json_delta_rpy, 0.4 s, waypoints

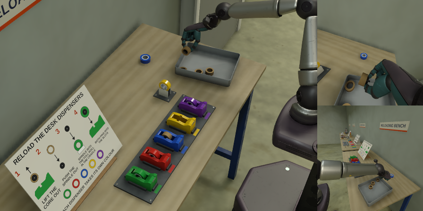R 642 -46 102, 2 39 -92, 100 -6 0, 10, tips 15 29 124, 15 64 125, 7 44 65, -10 42 58, -22 41 52. Base. Camera -68 1479 1440, 34 -61 -72, -87 -49 0

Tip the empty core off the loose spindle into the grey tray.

{"arm": {"position": {"x": -22.5, "y": -26.5, "z": -43.8}, "rotation": {"roll": -15.3, "pitch": 0.0, "yaw": -1.4}, "grip": 0.00, "thumb": {"thumb_x": 0.9, "thumb_y": 7.5, "thumb_z": -1.7}, "index": {"index_x": 0.9, "index_y": -6.9, "index_z": -1.7}, "middle": {"middle_x": -0.1, "middle_y": 0.0, "middle_z": -0.1}, "ring": {"ring_x": -0.1, "ring_y": 0.1, "ring_z": 0.0}, "little": {"little_x": 0.3, "little_y": 0.1, "little_z": -0.2}}, "base": {"forward": 0.0, "left": 0.2, "turn_left": 0.0}}
